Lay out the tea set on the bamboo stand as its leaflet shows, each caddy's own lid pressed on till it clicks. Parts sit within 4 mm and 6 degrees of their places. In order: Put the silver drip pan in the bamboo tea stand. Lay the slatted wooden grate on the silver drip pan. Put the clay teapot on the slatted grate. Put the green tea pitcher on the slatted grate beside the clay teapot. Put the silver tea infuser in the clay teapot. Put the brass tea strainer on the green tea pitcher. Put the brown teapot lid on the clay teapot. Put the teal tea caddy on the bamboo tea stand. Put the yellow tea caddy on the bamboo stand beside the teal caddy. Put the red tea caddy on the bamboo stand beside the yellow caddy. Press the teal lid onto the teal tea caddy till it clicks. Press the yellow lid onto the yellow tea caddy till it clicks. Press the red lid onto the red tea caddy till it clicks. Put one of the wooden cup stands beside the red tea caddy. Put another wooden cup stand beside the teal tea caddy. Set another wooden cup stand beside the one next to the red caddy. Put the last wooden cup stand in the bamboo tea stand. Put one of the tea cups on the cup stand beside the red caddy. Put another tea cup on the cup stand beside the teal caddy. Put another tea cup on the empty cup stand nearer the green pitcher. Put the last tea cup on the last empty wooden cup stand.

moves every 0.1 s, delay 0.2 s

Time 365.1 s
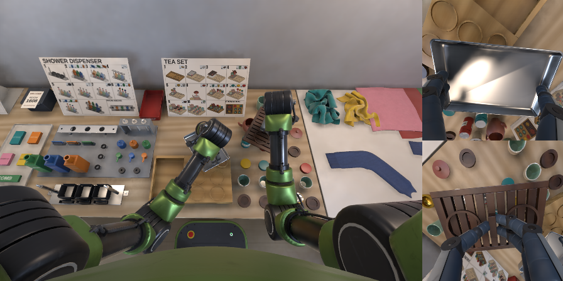C562 R557669354500600500450500413006t500489644i512512646m488512646e553653262 L494687339499600500449500586126t500584641i512419643m488419643e454653256 E500562

B494549499
B493558500
B492564500
B492565499
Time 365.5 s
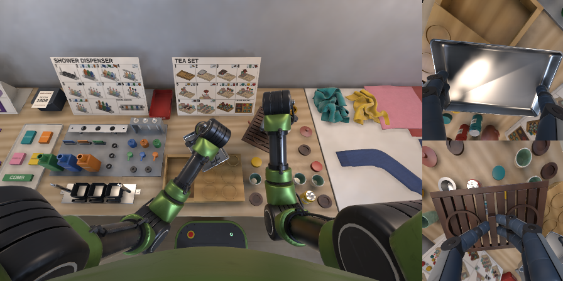C562 R556669353500600500451500413006t500489644i512512646m488512646e555653262 L493687338500600500449500586126t500584641i512419643m488419643e456653256 E500562

B492564499
B493560499
B494553499
B495543500
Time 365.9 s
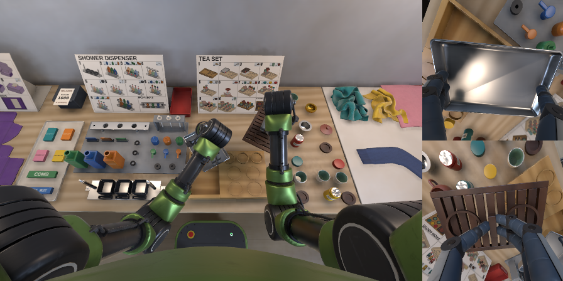C562 R557668354500600500450500413006t500489644i512512646m488512646e557653262 L495687339500600500449500586126t500584641i512419643m488419643e458653256 E500562

L502499500 B496532500
B497520500
hold
hold
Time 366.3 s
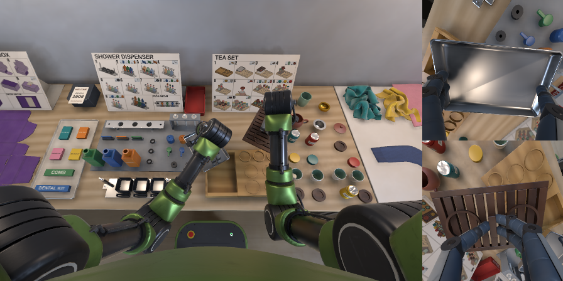C562 R558668354500600500450500413006t500489644i512512646m488512646e557653262 L496687339500600500449500586126t500584641i512419643m488419643e457653256 E500562

hold
hold
hold
hold
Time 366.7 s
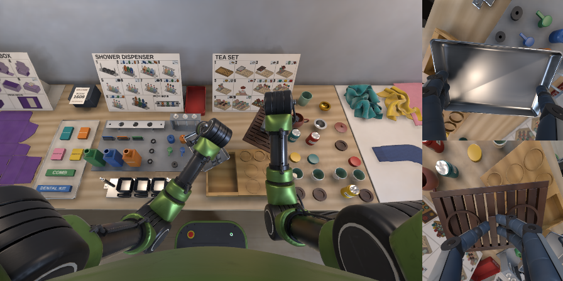C562 R557669354500600500450500413006t500489644i512512646m488512646e553653262 L495687339500600500449500586126t500584641i512419643m488419643e454653256 E500562

L503503494500504500500
L510508488500509500500
L521517477500518500500
L529524468500525499500
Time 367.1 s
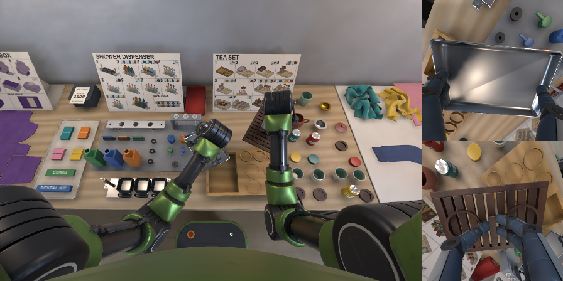C562 R557669354500600500450500413006t500489644i512512646m488512646e554653262 L496688338500600500451500587126t500584641i512419643m488419643e455653256 E500562

L535529462500531499500
L535531460500532499500
L530526466500527499500
L522520474500520499500
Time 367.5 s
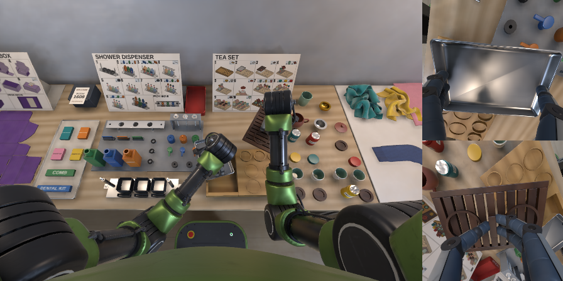C562 R557669354500600500450500413006t500489644i512512646m488512646e553653262 L504695329500600500476500597126t500584641i512419643m488419643e451654250 E500562

L513511485500512499500
L507505492
hold
hold
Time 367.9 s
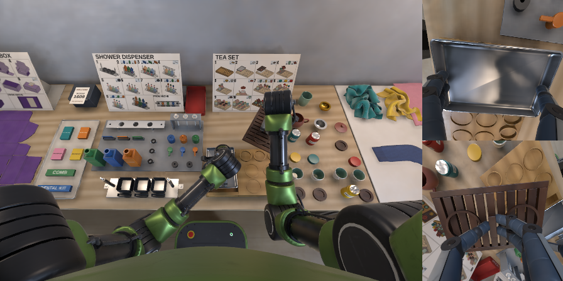C562 R557669354500600500450500413006t500489644i512512646m488512646e554653262 L511702321500600500498500600126t500584641i512419643m488419643e448655246 E500562

hold
L499499499
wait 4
L500499500
hold
hold
L500499499
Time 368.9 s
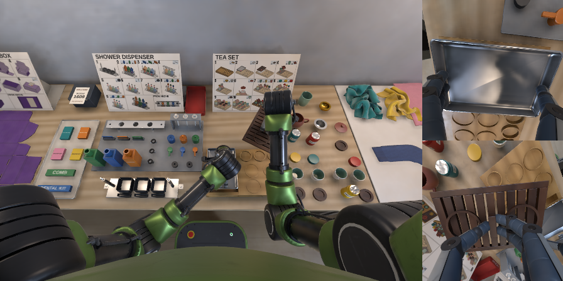C562 R557669354500600500450500413006t500489644i512512646m488512646e554653262 L512702321501600500499500600126t500584641i512419643m488419643e448655246 E500562

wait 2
L500500499500500501500
L500501498499500502500
L500502497498500503500
L501504497497500504500
L501505496497500504500
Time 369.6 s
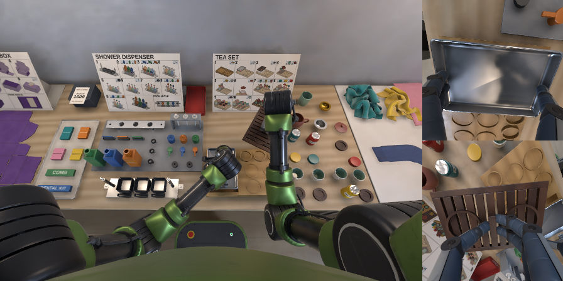C562 R557669354500600500450500413006t500489644i512512646m488512646e554653262 L512702321500600500499500600126t500584641i512419643m488419643e448655246 E500562

L501506497497500504500
L501506497
L500506498499500502500
L500506499
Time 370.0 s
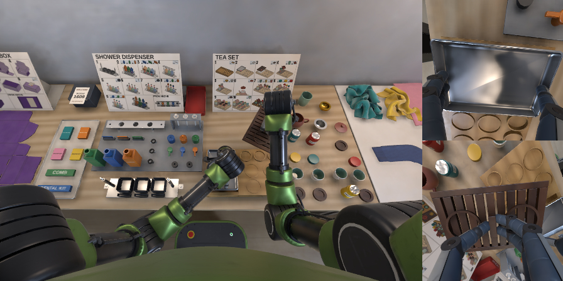C562 R557669354500600500450500413006t500489644i512512646m488512646e553653262 L512704320496600497499503600126t500584641i512419643m488419643e450654248 E500562

L500506499
L501505500
L502502502
L503500503
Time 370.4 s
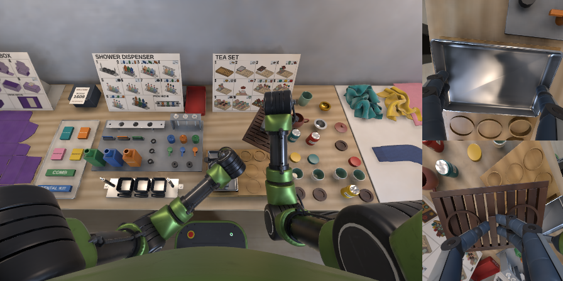C562 R557669354500600500450500413006t500489644i512512646m488512646e553653262 L512707320494600495499504600126t500584641i512419643m488419643e451654248 E500562

L503499503
L502501501501500499500
L500502499502500497500
L499504498503500496500
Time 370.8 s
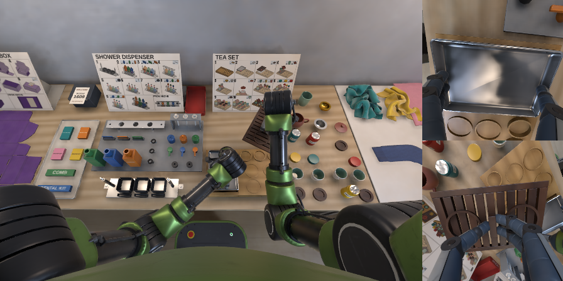C562 R557669354500600500450500413006t500489644i512512646m488512646e553653262 L513707321494600496499504600126t500584641i512419643m488419643e452654249 E500562

L498504498503500496500
L498504498503500496500
L498504498503500496500
L498505498
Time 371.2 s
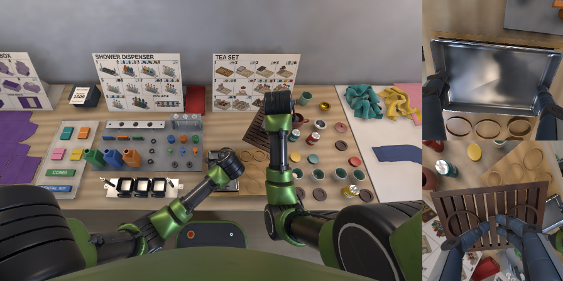C562 R557669354500600500450500413006t500489644i512512646m488512646e553653262 L513709321497600498499502600126t500584641i512419643m488419643e450654248 E500562

L498505498
L499505499
L499506499
L499507499
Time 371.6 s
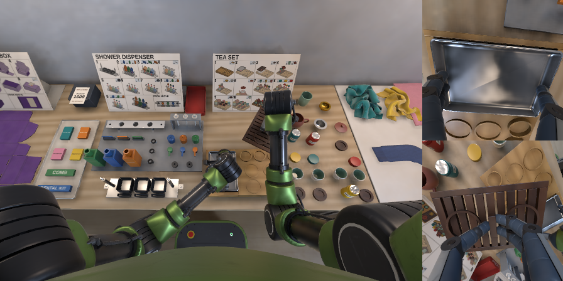C562 R557669354500600500450500413006t500489644i512512646m488512646e554653262 L513710321500600500499500600126t500584641i512419643m488419643e448655246 E500562

L499507498
L499507498
L499506498
L499506499
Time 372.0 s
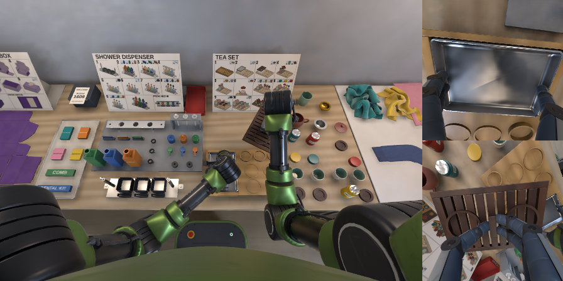C562 R557669354500600500450500413006t500489644i512512646m488512646e553653262 L513713321500600500499500600126t500584641i512419643m488419643e448655246 E500562

L499505499
hold
hold
hold
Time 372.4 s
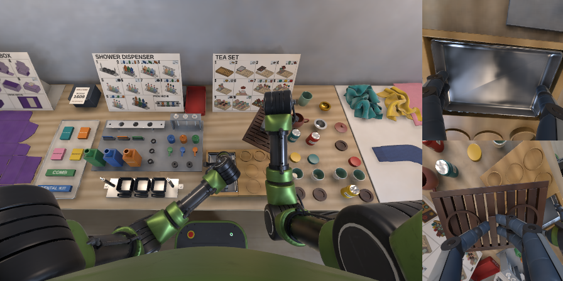C562 R557669354500600500450500413006t500489644i512512646m488512646e554653262 L513715320500600500499500600126t500584641i512419643m488419643e448655246 E500562

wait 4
L500500499t500506496i500493496m500493496
Lt500501499i500499499m500499499
L500495499t500501500i500499500m500499500
L499488499t500501500
L497476501
R499499498 L493466504
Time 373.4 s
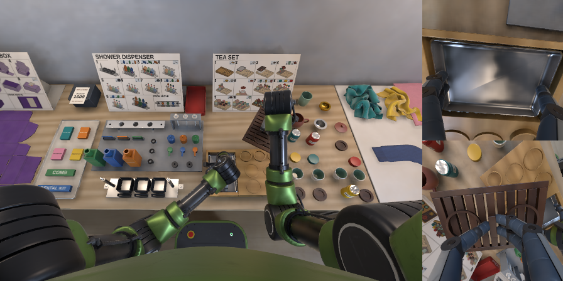C562 R557669354500600500450500413006t500489644i512512646m488512646e554653262 L513715320500600500499500600126t500584641i512419643m488419643e448655246 E500562

R494503495500498500500 L482461515500500501500t500497501i500503501m500503501
R487508489500495500500 L469462527t500494503i500505502m500505502
R475517481500491500500 L458466538t500493504i500506503m500506503
R464524473500488500500 L452470543i500505502m500505502
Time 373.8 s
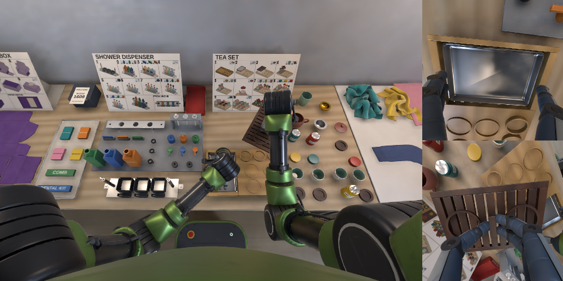C562 R557669354500600500451500413006t500489644i512512646m488512646e553653261 L511706322500600500499500600126t500584641i512418643m488418643e447655246 E500562

R456530467500485500500 L450473545t500496502i500504502m500504502
R452533464500484500500 L449475546
R452534463500483500500 L449477545
R452534463500483500500 L451478544
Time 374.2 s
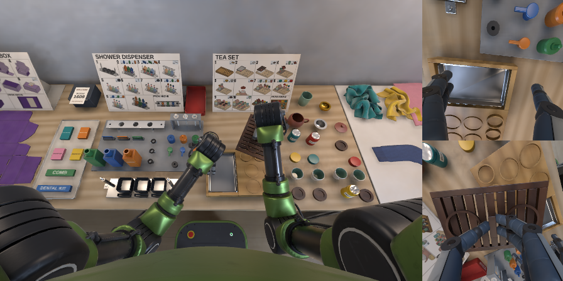C562 R547676347500600500461500408006t500489644i512512646m488512646e553654252 L497696335500600500499500600126t500577645i512425646m488425646e448654248 E500562

R452534463500483501500 L459481537
R452534463500483501500 L469486527
R452534463500483501500 L482491516
R454533464500484501500
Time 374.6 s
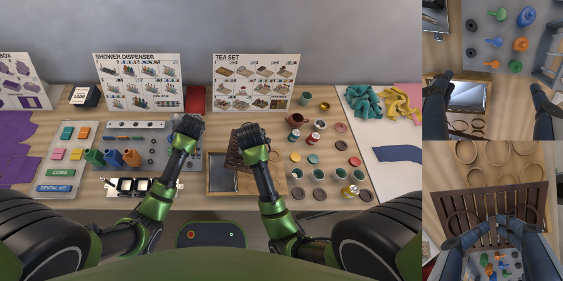C562 R532687335501600500479500402006t500489644i512512646m488512646e556655240 L482689349500600500499500600126t500575645i512426646m488426646e449654254 E500562

R462527470500486501500 L497498502500499500500
R472520477500490501500
R483512486
hold
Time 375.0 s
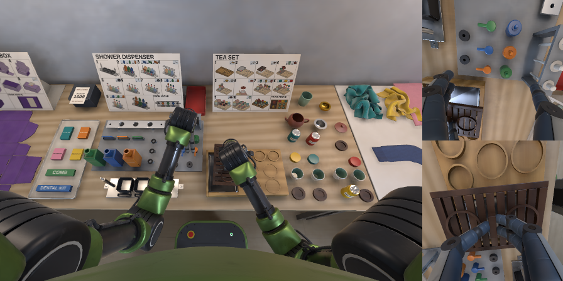C562 R517698324500600500497500400006t500489644i512512646m488512646e561654233 L477687354500600500499500600126t500575645i512426646m488426646e450653257 E500562

R497501498500499500500
hold
hold
R500499499t500518492i500481491
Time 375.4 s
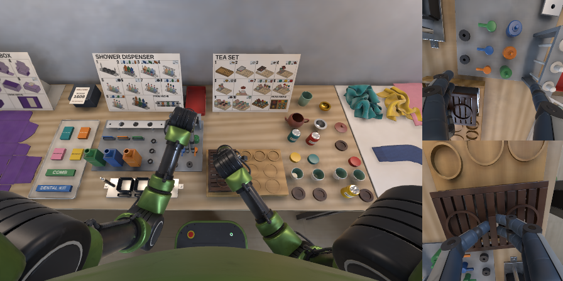C562 R513701321500600500502500400006t500489644i512512646m488512646e562654233 L477687354500600500498500600126t500575645i512426646m488426646e450653257 E500562

hold
hold
hold
hold
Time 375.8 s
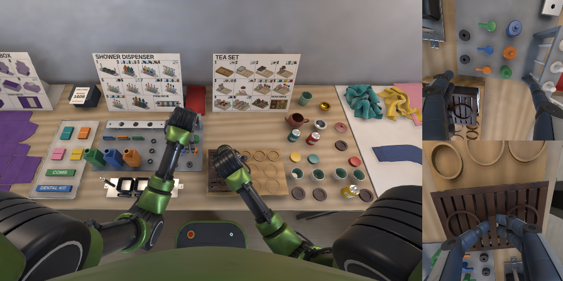C562 R513701321500600500502500400006t500488644i512511646m488511646e562654233 L477687354500600500498500600126t500575645i512426646m488426646e450653257 E500562

hold
R501499500
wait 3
R499501499501500501500
R499503500501500503500
R499507500502500505500
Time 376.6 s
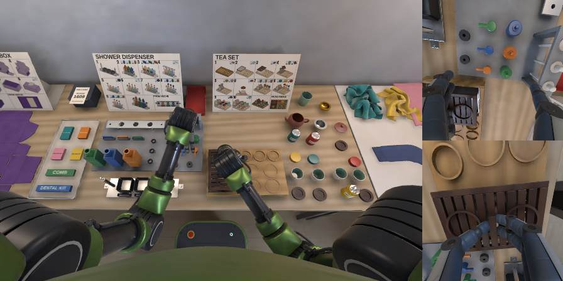C562 R513701321500600500502500400006t500488644i512511646m488511646e562654233 L477687354500600500498500600126t500575645i512426646m488426646e450653257 E500562

R499509500503501506500
R499510500
R500510500502500503500
R500509499
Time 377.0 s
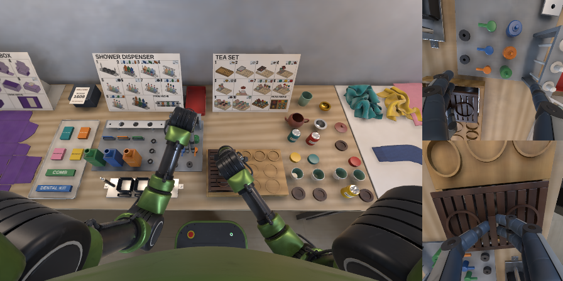C562 R513703322496600502502502400006t500488645i512511646m488511646e563654231 L477687354500600500498500600126t500575645i512426646m488426646e450653257 E500562

R501508498
R502505497
R503502497
R503500496
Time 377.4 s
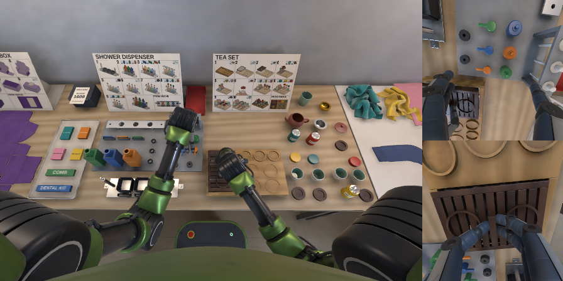C562 R513706322494600503502503400006t500488645i512511646m488511646e564653230 L477687354500600500498500600126t500575645i512426646m488426646e450653257 E500562

R503500496
R502501497499500498500
R500503499498500497500
R499504499497500496500
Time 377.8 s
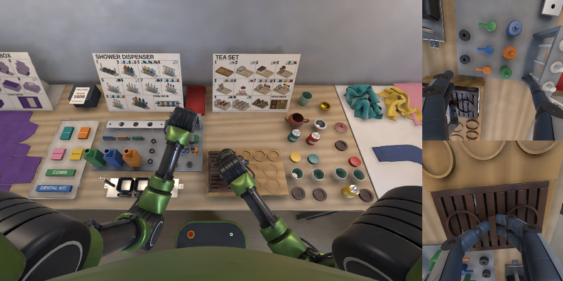C562 R514707321493600504502504400006t500488645i512511646m488511646e564653229 L477687354500600500498500600126t500575645i512426646m488426646e450653257 E500562

R499505500497500496500
R499505500497500496500
R499504500497500497500
R499504500
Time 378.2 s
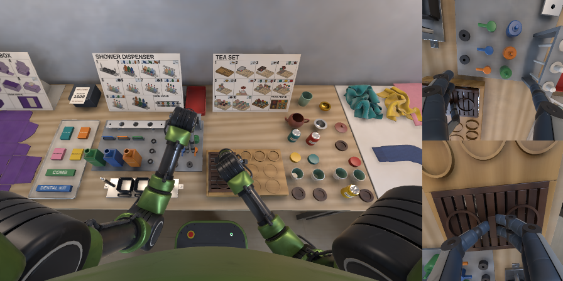C562 R513708321497600501502501400006t500488645i512511646m488511646e564653230 L477687354500600500498500600126t500575645i512426646m488426646e450653257 E500562

R499503500499500499500
hold
R499500500
hold
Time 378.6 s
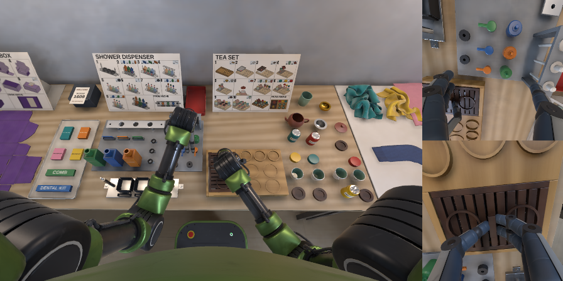C562 R513710321500600498502498400006t500488645i512511646m488511646e562654233 L477687354500600500498500600126t500575645i512426646m488426646e450653257 E500562

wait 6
Rt500510496i500491496m500491497
Rt500501500i500499500m500499500
Rt500498500i500501500m500501500
R500500499t500497500i500502500m500502500
hold
Rt500499500
R500497499
R500491499501500500500t500499500
R505481503502503500500
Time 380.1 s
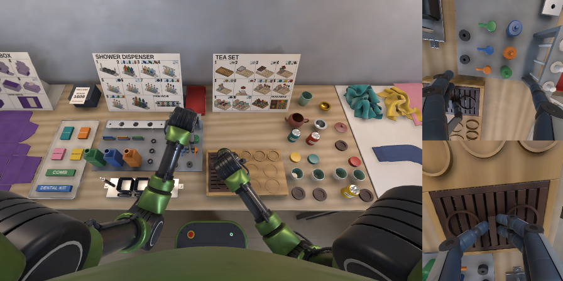C562 R513710321500600498502498400011t500486645i512514646m488514646e562654233 L477687354500600500498500600126t500575645i512426646m488426646e450653257 E500562

R513468509502508500500
R527464519501513500500i500501500
R541468529500516500500t500499501m500501500
R553479536500518500500
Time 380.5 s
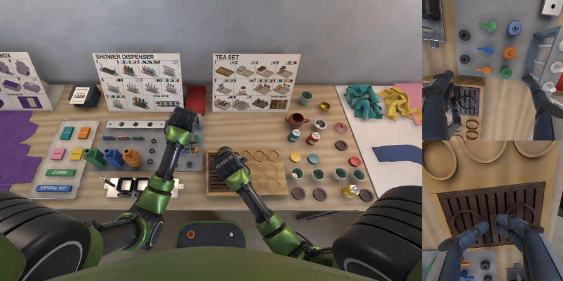C562 R514705322500600500499500400012t500485645i512514646m488514646e562654233 L477687354500600500498500600126t500575645i512426646m488426646e450653257 E500562

R559488541500518500500i500501500m500502500
R562494542500518499500t500499500
R563497543500517499500
R563499543500517499500
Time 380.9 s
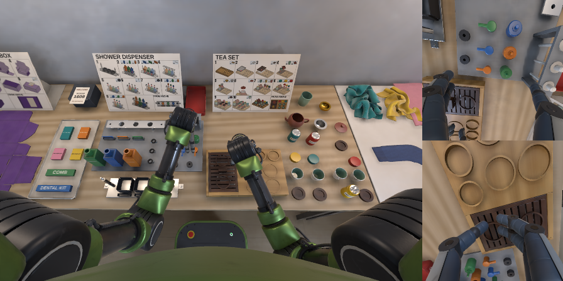C562 R529697333499600500480500402014t500484645i512515646m488515646e558654236 L477687354500600500498500600126t500575645i512426646m488426646e450653257 E500562

R563499543500517499500
R563500543500517499500
R563500544501516499500
R563500544501516499500
